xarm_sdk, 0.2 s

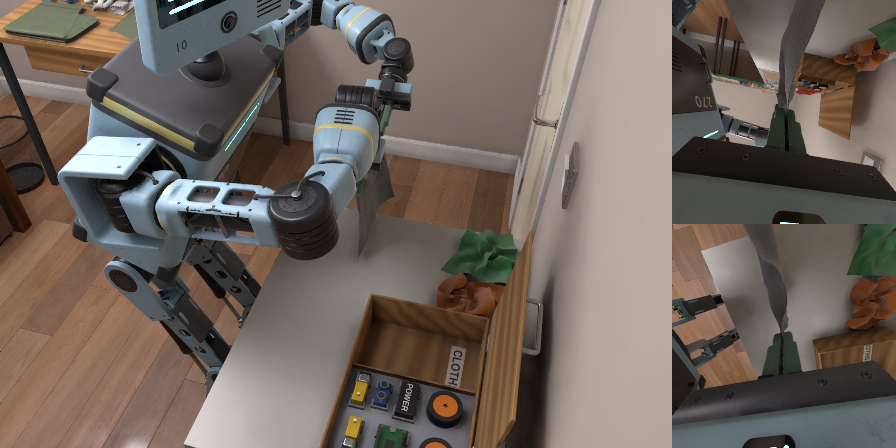R 380 40 253, -1 5 -100, 100 0 -1, 2. L 380 244 261, 0 -91 -41, 100 -1 3, 2. Base. Camera 643 -932 1096, -22 69 -69, 96 29 -2
right.set_servo_cartesian([379.5, 40.4, 252.7, -179.6, -2.7, 90.1])
right.set_gripper_position(15)
left.set_servo_cartesian([379.8, 243.6, 260.9, 176.2, 65.5, 85.8])
left.set_gripper_position(15)
base.move(0.0, 0.0, 0.0)

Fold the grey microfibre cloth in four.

right.set_servo_cartesian([392.0, 37.3, 256.7, -179.7, -0.6, 90.1])
right.set_gripper_position(0)
left.set_servo_cartesian([392.3, 242.9, 258.7, 178.1, 61.6, 88.5])
left.set_gripper_position(0)
